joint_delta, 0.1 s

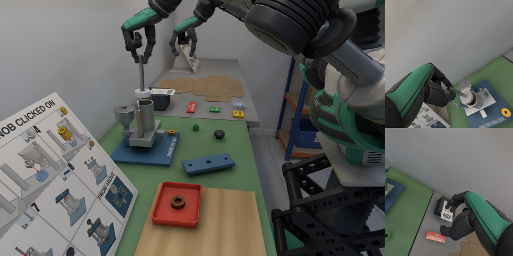R joints 123 51 -84 96 -102 85 -133, 590 -213 271, 0 0 -100, 100 -5 0, 42, tips 15 18 124, 24 75 125, 6 76 125, -10 40 66, -22 39 59. L joints 136 22 -104 75 86 -76 60, 646 67 296, 7 0 -100, -99 -12 -7, 2, tips 15 -33 124, 16 -55 126, 7 -45 63, -10 -43 56, -22 -41 51. Torso joints 179. Base. Camera 358 685 422, 19 -87 -46, -98 -22 2

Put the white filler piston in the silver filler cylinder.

R500501500501500500500499t500500500i500500500m500500500r500501500l500501499 L492507496517487509515498t501488496i502512495m500500500r500500500l500500500 B500500500
